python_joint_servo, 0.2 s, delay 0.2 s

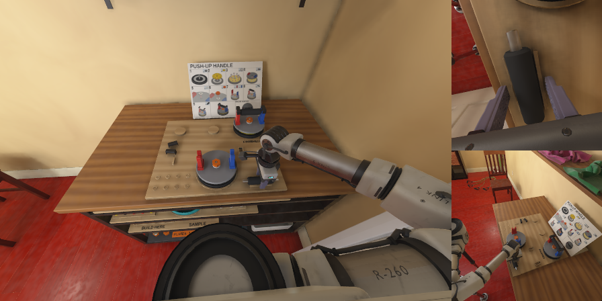R joints 94 105 -97 133 -83 75 127, 551 -169 38, 0 0 -100, 100 0 0, 50. Torso joints 599. Base. Head -4 49. Camera 248 -6 569, 66 -5 -75, -7 -100 0
arm.servo_j([1.641, 1.835, -1.684, 2.313, -1.445, 1.309, 2.209])
arm.gripper.move(0.050)
torso.move(0.599)
base.move(0.000, 0.000, 0.000)
head.move(-0.071, 0.848)

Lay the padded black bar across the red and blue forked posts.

arm.gripper.move(0.025)
